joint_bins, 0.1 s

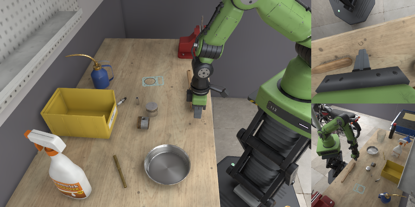R joints 35 49 -7 120 -6 12 9, 292 -220 35, 0 1 -100, 74 67 0, 0. Torso joints 340. Camera 791 198 687, -43 -60 -68, -79 62 -5

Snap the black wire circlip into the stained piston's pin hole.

128 129 128 129 128 124 124 0 128
